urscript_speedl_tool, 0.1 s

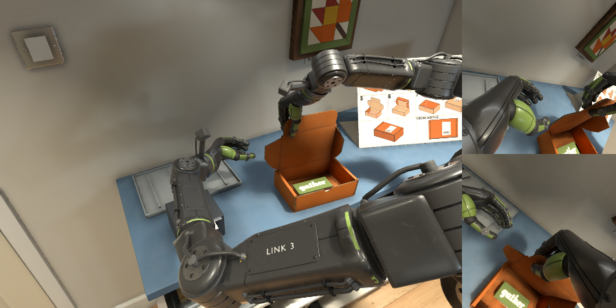R 146 432 709, 2 100 -5, -46 5 89, 4, tips 15 37 125, 21 55 126, 4 56 125, -13 57 122, -28 59 109. L 29 485 699, 92 30 27, 28 0 -96, 36, tips 15 -22 124, 21 -72 125, 4 -73 125, -12 -73 122, -28 -76 110. Base. Camera 620, -2 58 82, 100 4 0

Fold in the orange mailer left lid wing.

speedl(in_tool([0.000, 0.000, 0.000, 0.00, 0.00, 0.00]), a=5) # right
rq_move(255) # right
set_thumb([0.000, 0.014, 0.000]) # right
set_index([0.000, 0.000, 0.000]) # right
set_middle([0.000, -0.016, 0.000]) # right
set_ring([0.000, -0.016, 0.000]) # right
set_little([0.000, -0.016, 0.000]) # right
speedl(in_tool([0.051, -0.067, 0.022, 0.15, 0.16, 0.07]), a=5) # left
rq_move(160) # left
set_thumb([0.000, 0.000, 0.000]) # left
set_index([0.000, 0.000, 0.000]) # left
set_middle([0.000, 0.000, 0.000]) # left
set_ring([0.000, 0.000, 0.000]) # left
set_little([0.000, 0.000, 0.000]) # left
set_base([0.000, 0.000, 0.00])
